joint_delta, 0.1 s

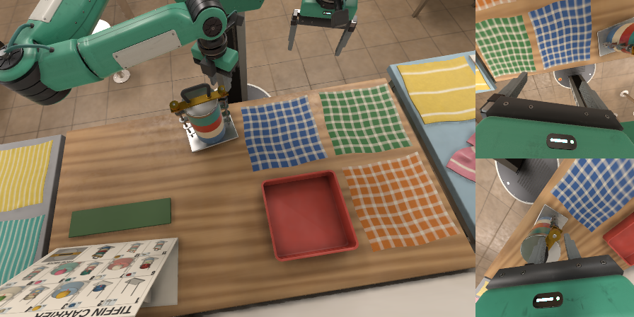R joints 85 27 -86 130 -92 94 -40, 377 -49 254, -1 0 -100, 62 79 -1, 38. L joints 88 55 -73 138 100 -101 63, 375 208 331, 0 -1 -100, -36 -93 1, 110. Torso joints 711. Base. Camera 816 -29 763, -36 -1 -93, 14 99 -6

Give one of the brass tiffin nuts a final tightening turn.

R489500489500483494500497 B500500500
